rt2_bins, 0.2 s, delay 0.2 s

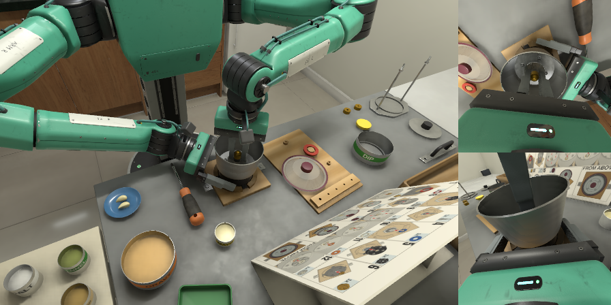R 559 0 39, 63 73 -26, 76 -65 -1, 110. L 559 2 93, 1 0 -100, -59 -80 0, 18. Base. Camera 906 -230 550, -58 35 -74, 46 89 6

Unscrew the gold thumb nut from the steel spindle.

0 128 128 128 128 128 128 1 128 128 128 128 128 128 179 128 128 128
